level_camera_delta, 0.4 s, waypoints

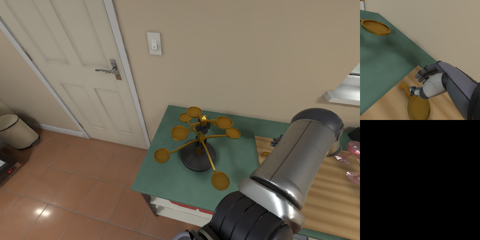R 465 601 389, -35 94 2, 6 0 100, 23, tips 13 21 105, 18 57 105, 3 57 106, -11 58 102. Base. Head -37 46. Camera 697, 0 72 69, 100 0 0

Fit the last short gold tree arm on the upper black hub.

R485545502501504500500t500500500m500500500r500500500 B500500500
